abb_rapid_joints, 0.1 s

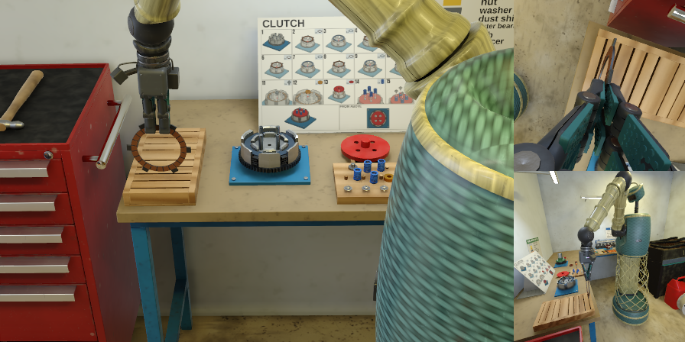R joints 133 -1 -29 98 33 -39 -64, 757 -471 199, 7 -5 -100, 32 -94 7, 3. Torso joints 726. Base. Camera 103 688 895, 30 -80 -53, -94 -34 -3
MoveAbsJ [133.2,-1.1,-28.6,98.2,33.0,-38.7,-63.9], vmax, fine, tool0;
g_MoveTo 2.7;
Set_torso [725.5];
Set_base [0.0,0.0,0.0];

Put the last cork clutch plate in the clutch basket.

MoveAbsJ [139.2,-2.2,-27.3,106.7,34.2,-27.5,-66.9], vmax, fine, tool0;
g_MoveTo 0.0;
